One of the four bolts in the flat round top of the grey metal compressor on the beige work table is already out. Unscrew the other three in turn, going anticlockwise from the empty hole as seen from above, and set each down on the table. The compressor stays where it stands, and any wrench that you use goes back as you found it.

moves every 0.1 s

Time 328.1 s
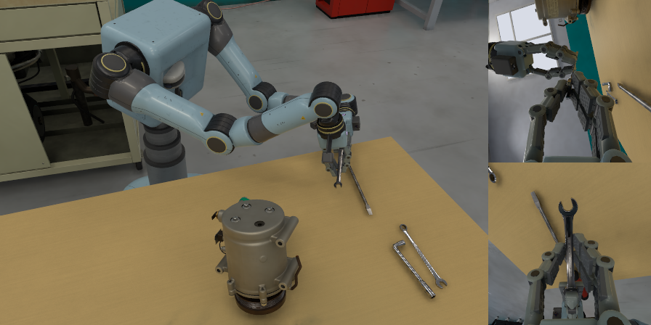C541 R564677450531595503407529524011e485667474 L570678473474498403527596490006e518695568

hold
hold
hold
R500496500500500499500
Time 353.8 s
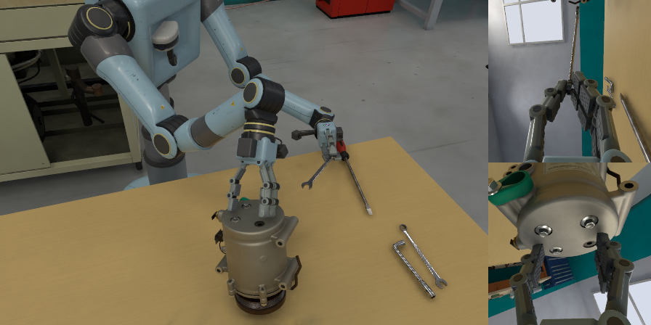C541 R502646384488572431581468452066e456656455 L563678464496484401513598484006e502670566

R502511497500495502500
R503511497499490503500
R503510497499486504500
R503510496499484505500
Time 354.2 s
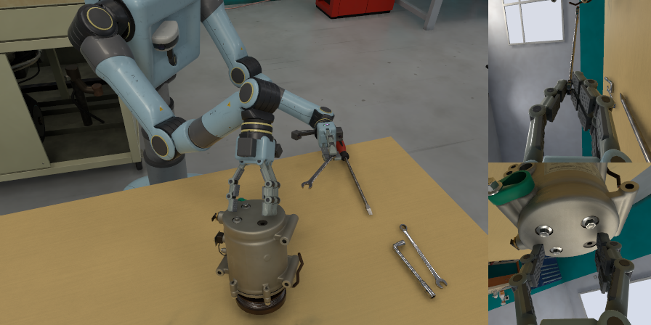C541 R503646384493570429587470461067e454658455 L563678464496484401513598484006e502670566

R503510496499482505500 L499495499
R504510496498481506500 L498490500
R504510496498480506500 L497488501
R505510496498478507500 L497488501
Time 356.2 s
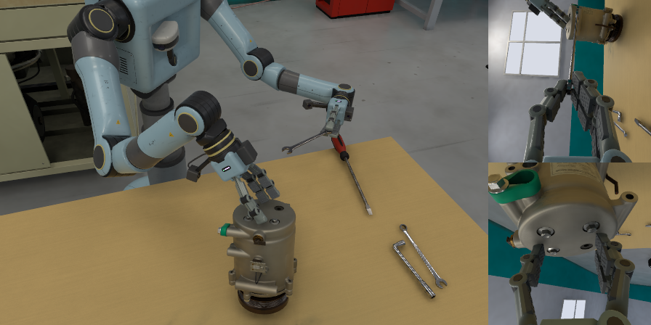C541 R510646386557577471521520596066e425654433 L559662471463490408500599489006e513662567

R503512501501477509500 L499494503502508502500
R502512502501478509500 L499494503502508502500
R503512502501479508500 L499494503502507502500
R502512502501480508500 L500494503502507502500
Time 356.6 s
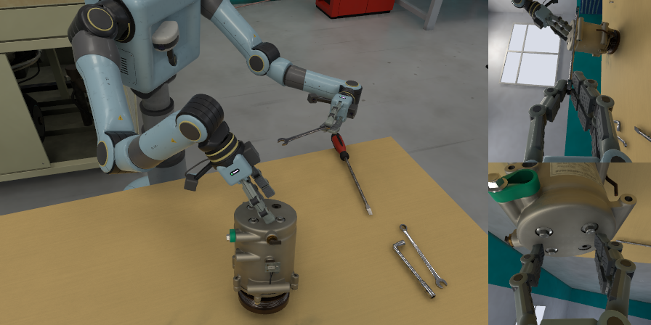C541 R511646386555582484493523597066e428650431 L558659473455491411497600492006e518657566

R502512502502481507500 L500495502501505501500
R502512502502483507500 L500498500
R501512502502485506500
R501511501501487506500
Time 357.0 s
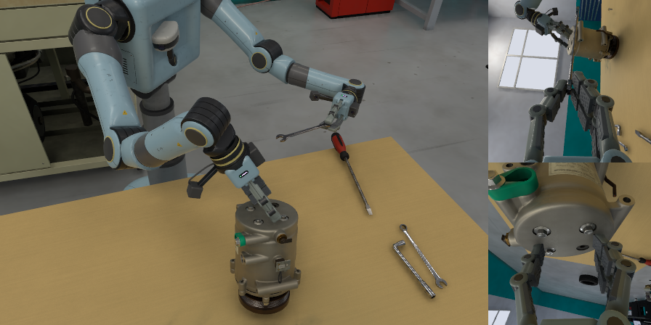C541 R511646387551586496469522593065e433645430 L558658474451492413496600493006e520654566

hold
R501510500502497503500
R501507501
R500504502
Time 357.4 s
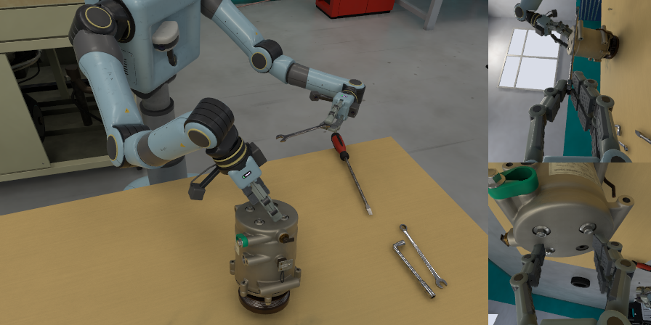C541 R511646387548588499462521590065e435644430 L558658474451492413496600493006e520654566

R500500503
R500495504
R500488505
R500483506
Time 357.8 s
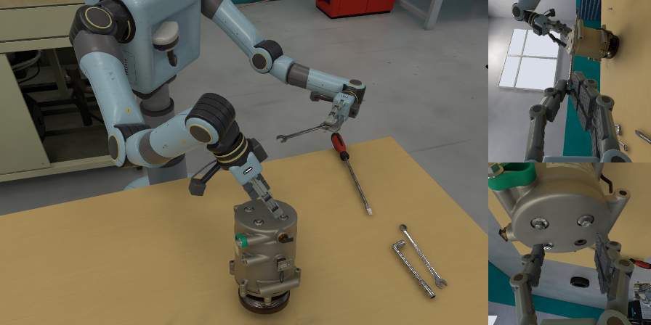C541 R512644389547588500462520590066e436643430 L558658473451492413496600493006e520654566

R499488504
R499495502
hold
hold
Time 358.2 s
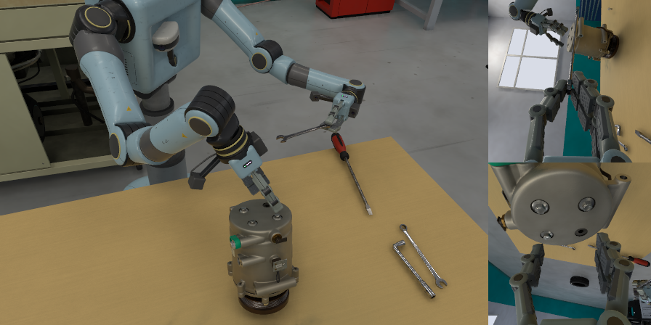C541 R511642390547588501462519590066e437642430 L558658473451492413496600493006e520654566

hold
hold
hold
hold
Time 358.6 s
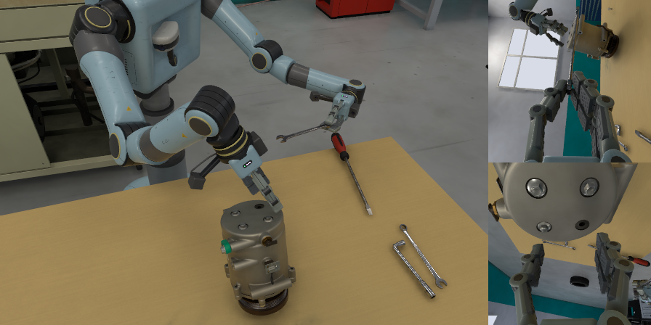C541 R511642390547588501462519590066e437642430 L558658473451492413496600493006e520654566

hold
hold
hold
hold
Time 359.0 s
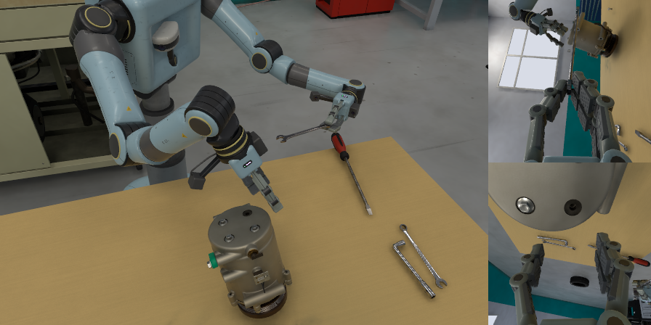C541 R511642390547588501462519590066e437642430 L558658473451492413496600493006e520654566

hold
hold
hold
hold
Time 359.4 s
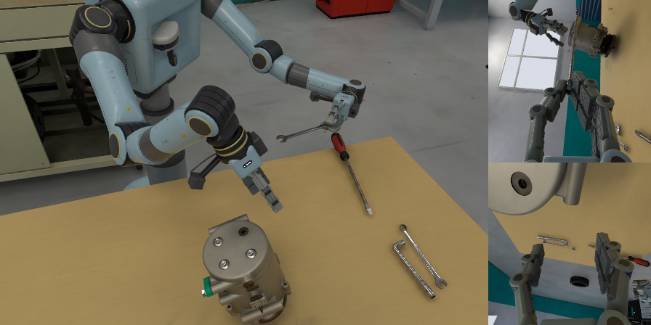C541 R511642390547588501462519590066e437642430 L558658473451492413496600493006e520654566

hold
R499499515512505498462
R498498530524510496500
R496498538532513495500
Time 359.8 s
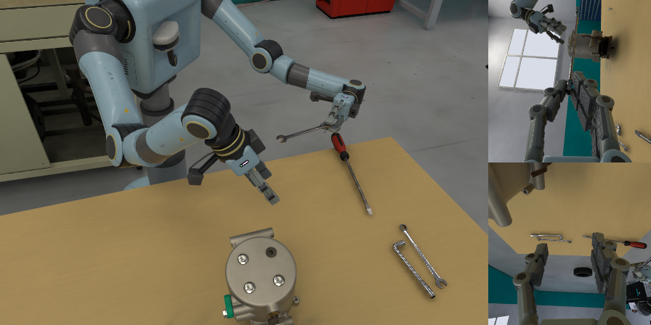C541 R511641397551585514470502596051e435643429 L558658473451492413496600493006e520654566

R496498538533512495500
R497497537533512495500
R497497537533512496500
R497496538534513496500
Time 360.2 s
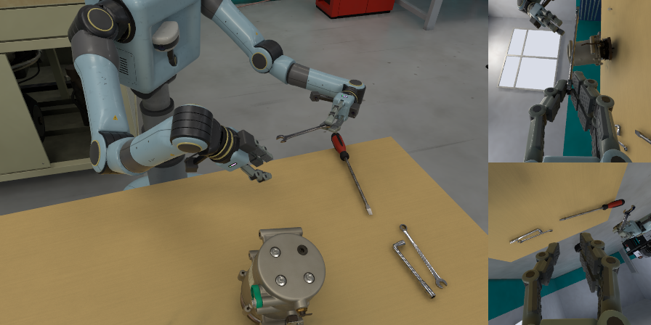C541 R510641410559572536484466593028e426647428 L558658473451492413496600493006e520654566

R497496537534513495500
R497498537533513495500
R497501535533512495500
R498506534532511495500
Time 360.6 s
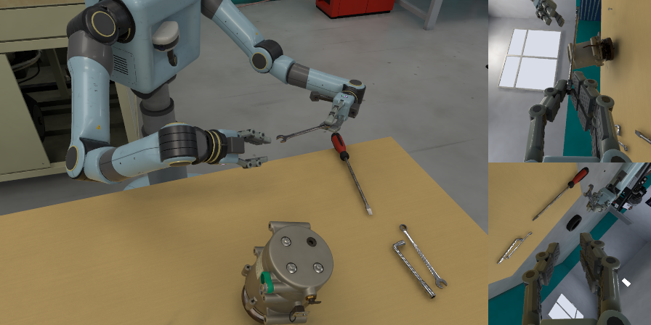C541 R510640426573544553496426567028e410654430 L558658473451492413496600493006e520654566

R499511532530511495500
R500516531528511496500
R500518531527511496500
R500519530527510496500
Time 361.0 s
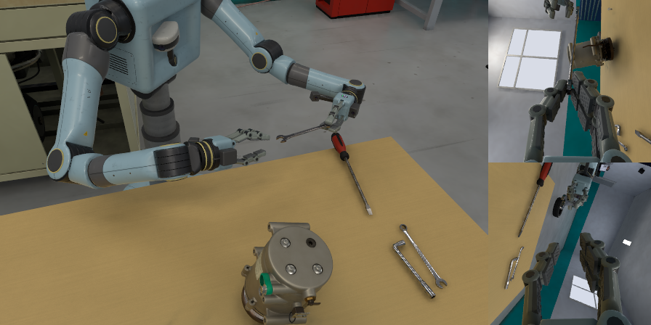C541 R510647438583519553499407535028e395662436 L558658473451492413496600493006e520654566

R500519529527510495500
R501518527527511496500
R504517525526510496500
R509512521517506498500
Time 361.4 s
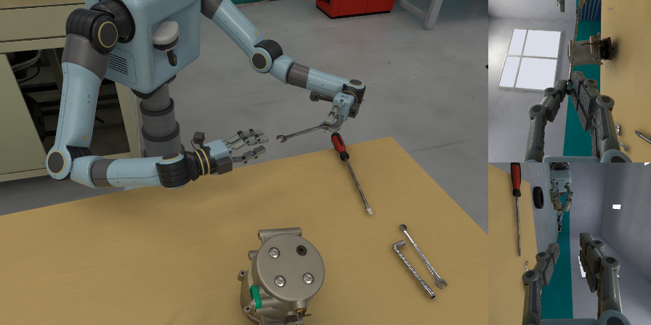C541 R511654448590496544495400500028e387672449 L558658473451492413496600493006e520654566

R514509517507502499500
R517505513
R517504511
R511501507
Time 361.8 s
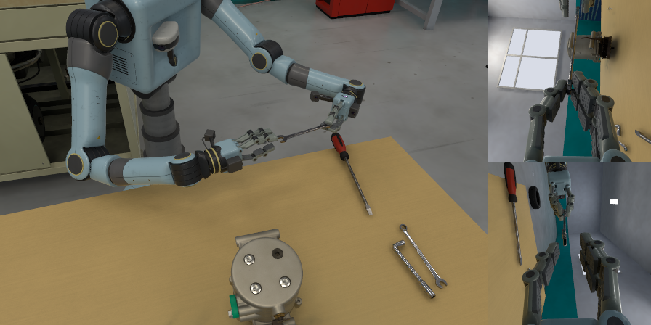C541 R517656453590495543495400498028e394680458 L558658473451492413496600493006e520654566

R505500503
R500500500
hold
hold
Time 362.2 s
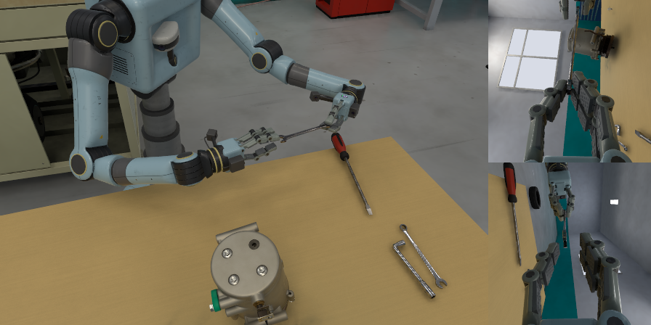C541 R519656453590495543495400498028e396681459 L558658473451492413496600493006e520654566

hold
hold
hold
hold
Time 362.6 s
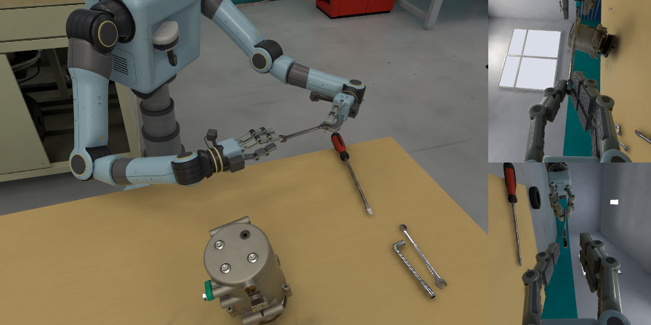C541 R519656453590495543495400498028e396681459 L558658473451492413496600493006e520654566

hold
hold
R501500501
R505502503500501500500
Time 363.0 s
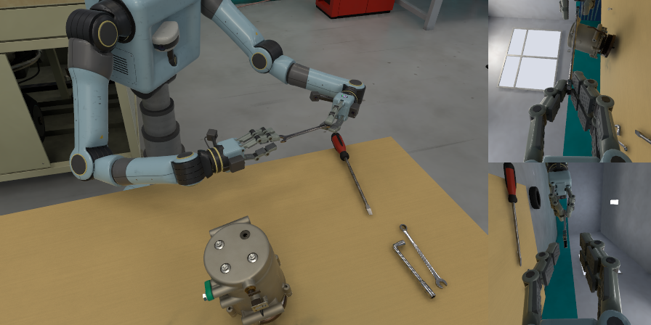C541 R519656454590495543495400498028e396681459 L558658473451492413496600493006e520654566

R510504506500501500491
R513503508
R513501507
R510499505
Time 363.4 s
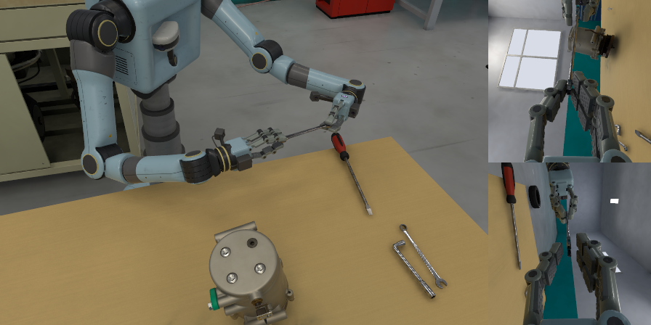C541 R524657456590495543495400498019e402683464 L558658473451492413496600493006e520654566

R508500504
R505500503
R503500502
hold
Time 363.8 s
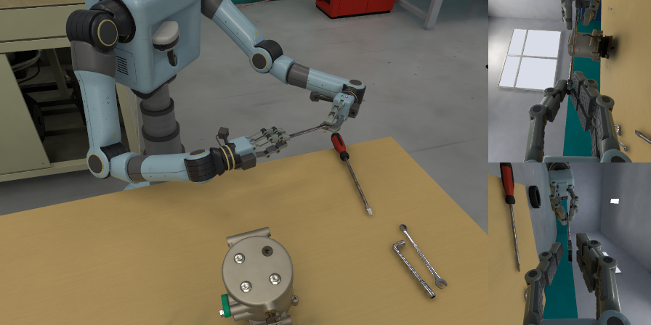C541 R526658457590495543495400498019e405684466 L558658473451492413496600493006e520654566

hold
R500499500500500500480
hold
hold
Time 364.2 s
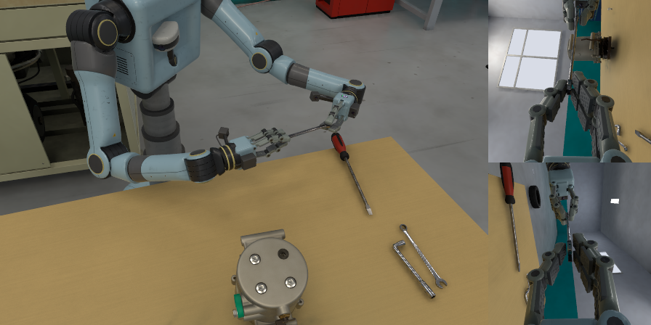C541 R526658457590495543495400498006e405684466 L558658473451492413496600493006e520654566

hold
hold
hold
hold
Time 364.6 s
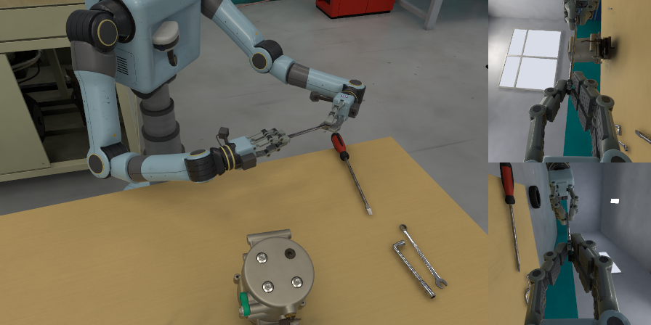C541 R526658457590495543495400498005e405684466 L558658473451492413496600493006e520654566

hold
L500499501500500500518
hold
hold
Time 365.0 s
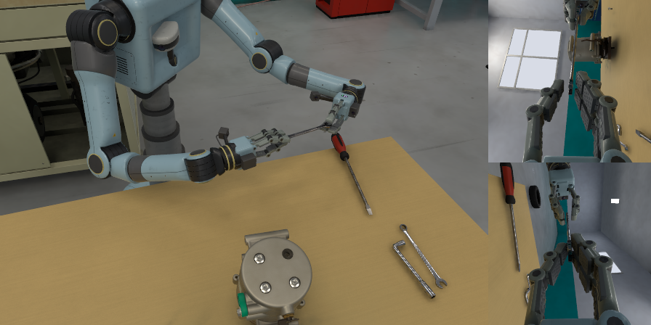C541 R526658457590495543495400498005e405684466 L558658474451492413496600493017e520654566

hold
L500500501
L505501510
L512502523500499500526
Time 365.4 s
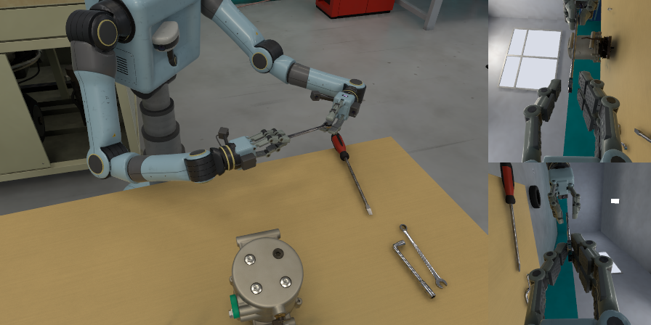C541 R526658457590495543495400498005e405684466 L559659474451492413496600493024e520654566

L517509534501494500500
L516517539503488500500
L514522542503483500500
L513522543503482499500
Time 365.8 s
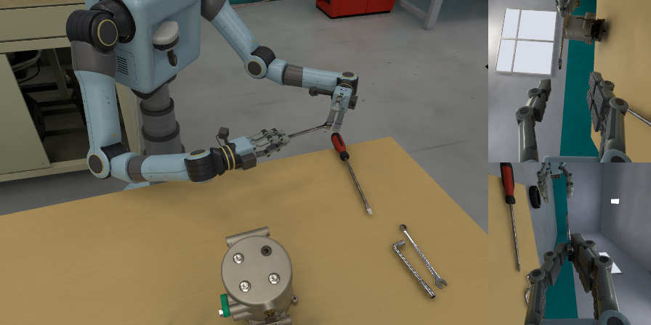C541 R526658457590495543495400498005e405684466 L566664489464495407497600496050e516666579

L513523543503482499500
L514523542503482500500
L514524542503482500500
L515523542503482499500
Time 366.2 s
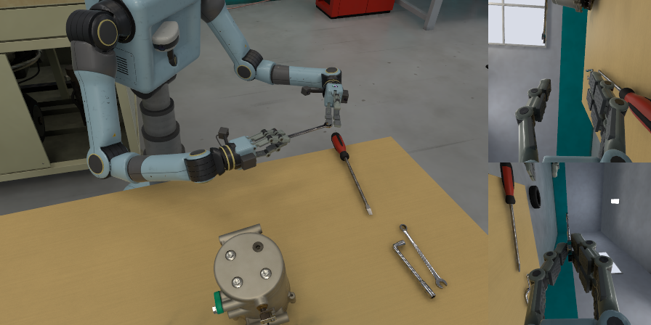C541 R526658457590495543495400498005e405684466 L571673506488500401499600500050e506678597

L514524542503482499500
L512527540503482499500
L507533535502487500500
L503538529
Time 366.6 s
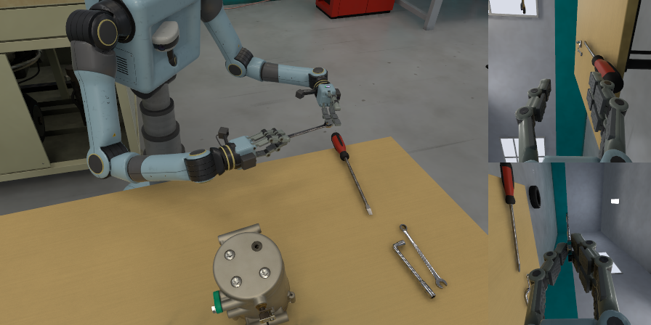C541 R526658457590495543495400498005e405684466 L576684522511504401500600504050e497683612

L501537518
L500529507
L499522499
L500520497
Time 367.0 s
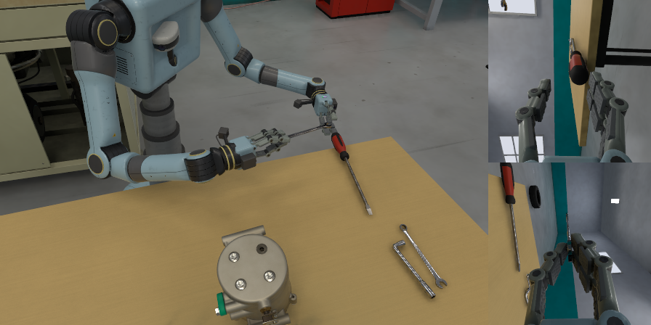C541 R526658457590495543495400498005e405684466 L576698526511504401499600504050e497683613

L500515498
hold
hold
hold
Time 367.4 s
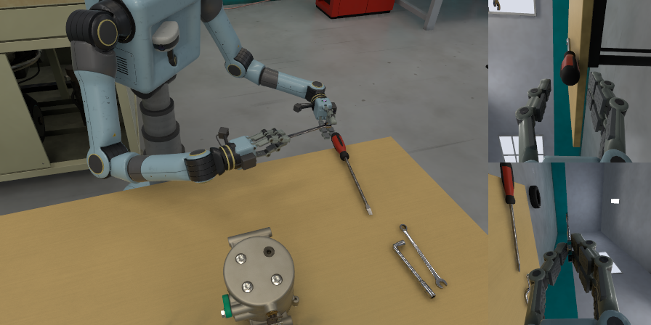C541 R526658457590495543495400498005e405684466 L576701526511504401499600504050e497683612

hold
hold
hold
hold
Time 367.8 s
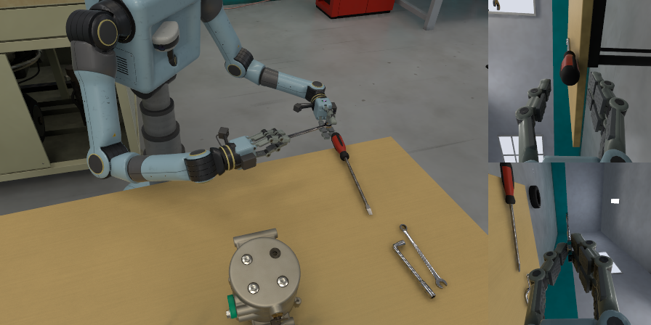C541 R526658457590495543495400498005e405684466 L576701526511504401499600504050e497683612

hold
hold
hold
hold
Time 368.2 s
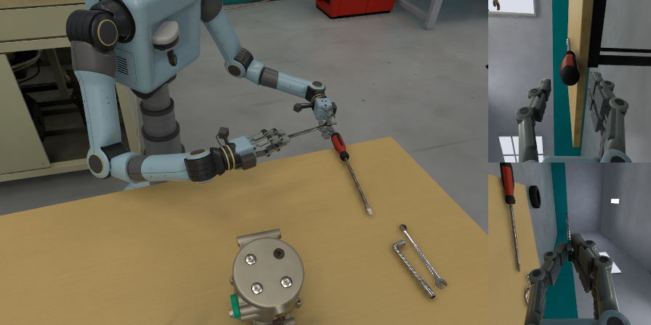C541 R526658457590495543495400498005e405684466 L576701526511504401499600504050e497683612

hold
hold
L501500498
L503501489499501499500
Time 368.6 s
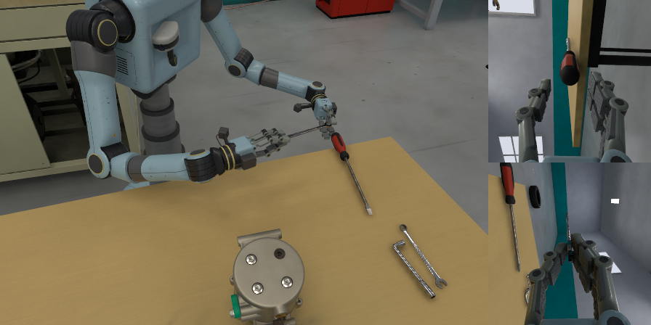C541 R526658457590495543495400498005e405684466 L577701525511504401499600504050e497683611

L505501479498502499496
L504500473
L503500475
R499499501 L501500480
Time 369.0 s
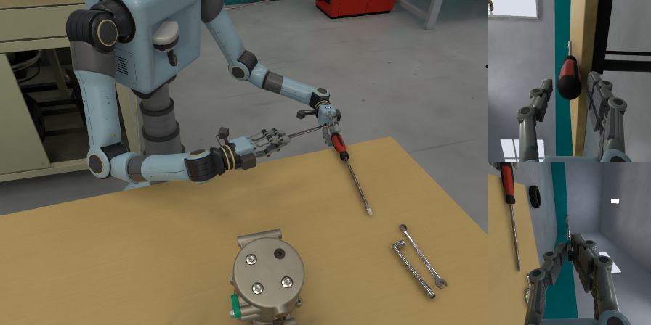C541 R526658457590495543495400498005e405684466 L578701516510502400500600502046e501682603

L501500486
L501500492
L501499496
hold
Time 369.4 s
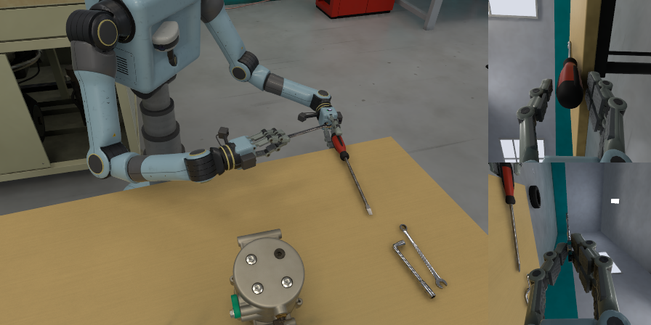C541 R526658457590495543495400498005e405684466 L579701512510502400500600502046e502681599

hold
L499500500500500500478
hold
hold
hold
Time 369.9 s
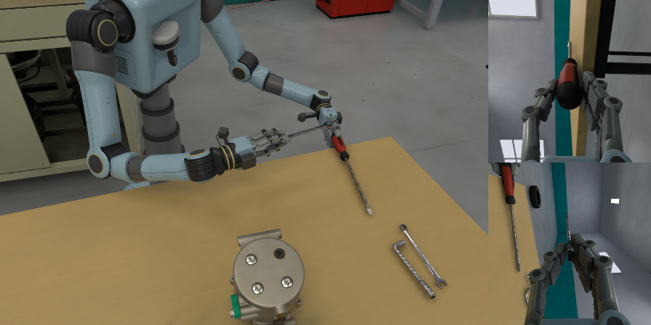C541 R526658457590495543495400498005e405684466 L578701512510502401500600502032e501681599

hold
hold
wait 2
L500499505
L499499510
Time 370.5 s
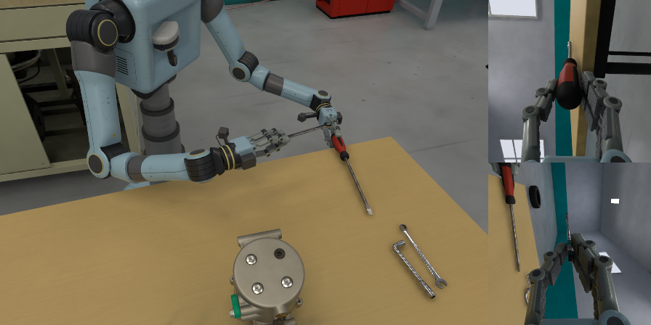C541 R526658457590495543495400498005e405684466 L578701512510502401500600502031e501681600

L498499514
L498499513
L499499508
hold
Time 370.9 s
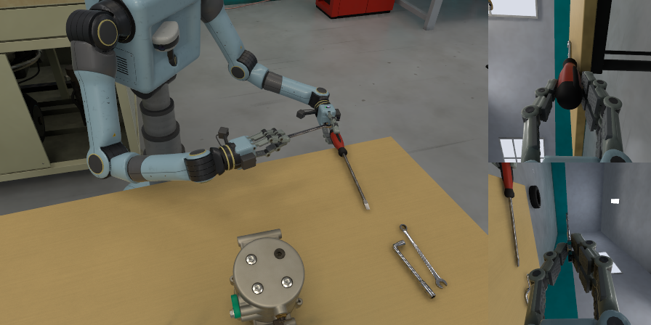C541 R526658457590495543495400498005e405684466 L578701517510502401500600502031e500682603

hold
L500499500500500500510
hold
L500500500
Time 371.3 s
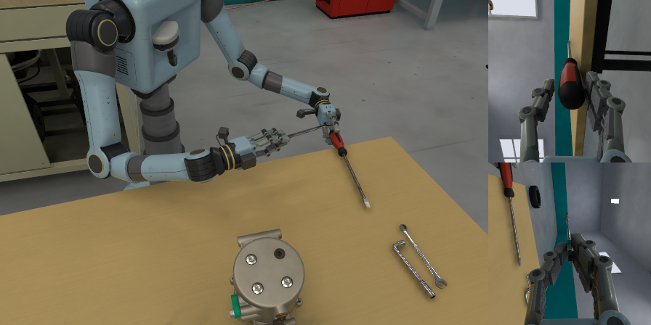C541 R526658457590495543495400498005e405684466 L578701517510502400500600502041e500682603

hold
hold
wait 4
L500500495
L501500489
